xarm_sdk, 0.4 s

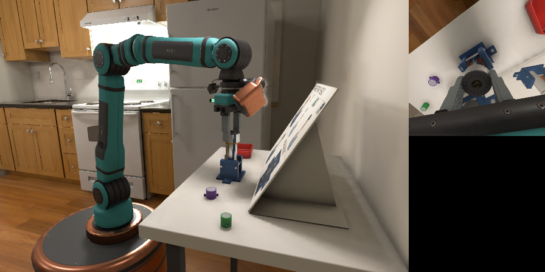R 604 -364 125, 0 0 -100, 58 82 0, 45. Camera 566 -1076 285, -6 97 -22, 100 5 -2
arm.set_servo_cartesian([603.8, -363.9, 124.7, 179.9, 0.0, 144.9])
arm.set_gripper_position(346)

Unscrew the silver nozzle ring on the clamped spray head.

arm.set_servo_cartesian([603.1, -363.5, 127.1, 179.8, -0.1, 205.8])
arm.set_gripper_position(270)
